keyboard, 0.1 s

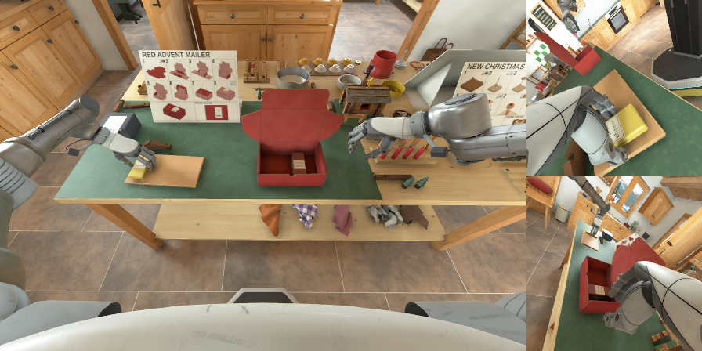R 294 462 413, -15 99 9, -85 -17 50, 30, tips 15 28 134, 25 74 136, 6 74 136, -12 75 132. L -487 637 500, 1 100 5, -100 0 7, 64, tips 12 -11 134, 25 -91 135, 6 -91 135, -11 -91 131. Base. Head 0 54. Camera 1428, 0 82 58, 100 0 0

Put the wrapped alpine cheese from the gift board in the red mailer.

R> x1 L> x1
